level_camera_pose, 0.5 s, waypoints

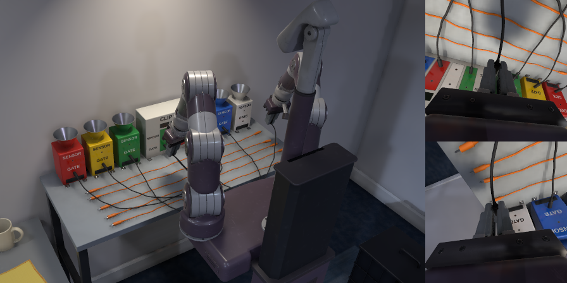R 311 988 1611, -15 94 30, -91 -1 -42, 11. L -85 986 1346, -24 94 24, -74 -1 -67, 10. Base. Camera 1907, 4 57 82, 100 -7 0
R578747653485594530409499458011 L479747587476594524426499433010 B500500500

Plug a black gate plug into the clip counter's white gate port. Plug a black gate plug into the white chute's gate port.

R570758670477591534416500445000 L480758609477591534417500444000
